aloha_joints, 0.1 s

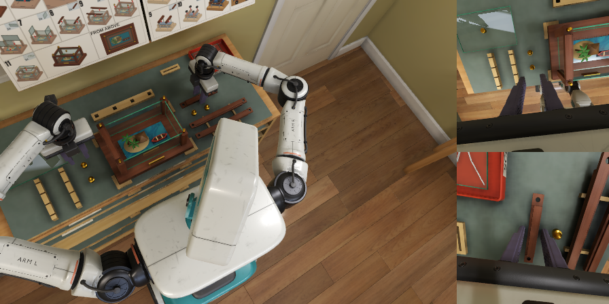R joints 90 39 -100 77 -87 80 124, 549 -251 35, 0 1 -100, -100 -7 0, 36. L joints 127 49 -112 109 -66 89 60, 415 226 217, 0 0 -100, 8 -100 0, 32. Torso joints 384. Base. Camera -20 146 1237, 24 -30 -92, -45 -87 17
[2.212, 0.854, -1.954, 1.905, -1.149, 1.553, 1.044, 0.25, 1.574, 0.676, -1.753, 1.347, -1.523, 1.392, 2.162, 0.28, 0.384, 0.000, 0.000, 0.000]

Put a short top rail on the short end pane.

[2.212, 0.854, -1.954, 1.906, -1.149, 1.552, 1.044, 0.25, 1.569, 0.676, -1.754, 1.348, -1.528, 1.385, 2.164, 0.28, 0.384, 0.000, 0.000, 0.000]
